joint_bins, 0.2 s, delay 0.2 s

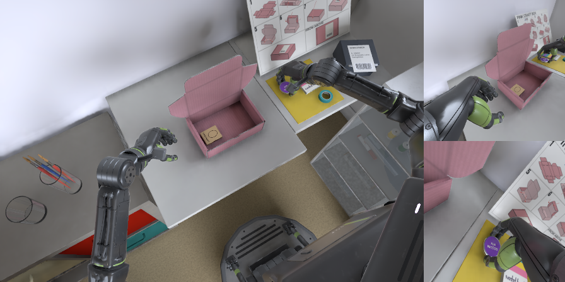R joints 46 50 -48 97 43 -67 37, 559 -287 18, -1 0 -100, 100 0 -1, 43, tips 15 16 124, 24 74 125, 6 75 125, -10 40 61, -21 39 55. L joints 47 51 -34 104 82 -70 26, 493 180 141, -18 -46 -87, -94 35 1, 35, tips 15 -22 125, 21 -71 125, 4 -72 125, -13 -72 122, -28 -74 109. Torso joints 387. Base. Camera 176 209 903, 34 -17 -92, -49 -87 -2

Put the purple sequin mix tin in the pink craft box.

137 129 132 143 133 109 134 75 128 128 128 128 128 128 128 128 128 128 128 128 128 128 128 128 128 128 128 128 128 128 93 128 128 128 128 128 128 128 128 128 128 128 128 128 128 128 128 128 128 128
